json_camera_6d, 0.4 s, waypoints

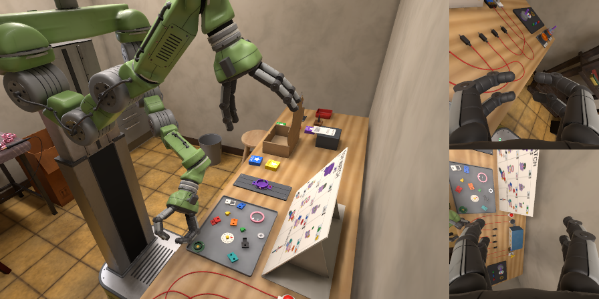R 76 -79 537, 47 79 39, 81 -21 -54, 126, tips 18 -74 147, 18 74 147, -18 74 147, -18 -74 147. L -151 265 721, -24 89 -39, -86 -38 -34, 28, tips 18 22 130, 18 -22 131, -18 -22 131, -18 22 131. Base. Camera 748, -5 -85 -53
{"right": {"position": [0.076, -0.079, 0.537], "rotation": [0.349, -0.572, 0.743, 0.813, -0.210, -0.543], "gripper": 0.126, "thumb": [0.018, -0.074, 0.147], "index": [0.018, 0.074, 0.147], "middle": [-0.018, 0.074, 0.147], "ring": [-0.018, -0.074, 0.147]}, "left": {"position": [-0.151, 0.265, 0.721], "rotation": [0.450, -0.250, -0.857, -0.860, -0.380, -0.340], "gripper": 0.028, "thumb": [0.018, 0.022, 0.130], "index": [0.018, -0.022, 0.131], "middle": [-0.018, -0.022, 0.131], "ring": [-0.018, 0.022, 0.131]}, "base": [0.000, 0.000, 0.000]}

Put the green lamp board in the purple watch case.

{"right": {"position": [0.076, -0.079, 0.537], "rotation": [0.349, -0.571, 0.743, 0.813, -0.210, -0.543], "gripper": 0.126, "thumb": [0.018, -0.074, 0.147], "index": [0.018, 0.074, 0.147], "middle": [-0.018, 0.074, 0.147], "ring": [-0.018, -0.074, 0.147]}, "left": {"position": [-0.138, 0.250, 0.748], "rotation": [0.034, -0.218, -0.975, -0.958, -0.285, 0.030], "gripper": 0.028, "thumb": [0.018, 0.022, 0.130], "index": [0.018, -0.021, 0.131], "middle": [-0.018, -0.021, 0.131], "ring": [-0.018, 0.022, 0.131]}, "base": [0.000, 0.000, 0.000]}
